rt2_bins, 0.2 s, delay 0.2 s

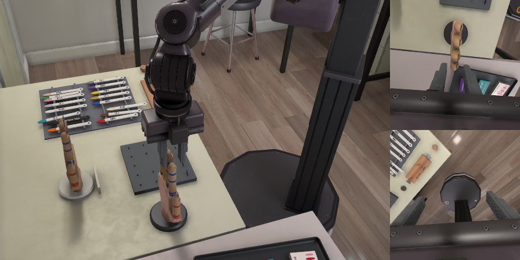R 442 36 1143, 0 0 -100, 0 -100 0, 110. L 172 692 1014, 0 0 -100, -74 -67 0, 28. Base. Camera -82 1253 1626, 26 -71 -66, -93 -37 3

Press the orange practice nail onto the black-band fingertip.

0 128 128 128 128 128 128 0 134 115 133 128 128 128 226 128 128 128
